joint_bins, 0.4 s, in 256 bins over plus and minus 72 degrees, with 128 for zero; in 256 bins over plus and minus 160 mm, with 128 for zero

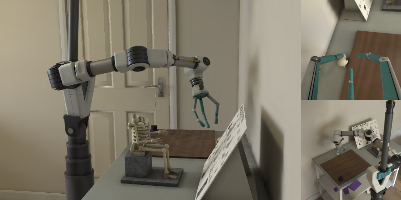R joints 109 1 -112 55 -95 87 66, 722 -4 112, 31 -36 -88, -91 15 -39, 56, tips 0 -35 199, 30 18 199, -30 17 199. Torso joints 292. Camera 897 -1583 485, -28 95 -16, 96 28 -3

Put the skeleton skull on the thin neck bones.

119 115 125 106 123 123 131 82 128 128 128 128 128 128 128 128 128 128
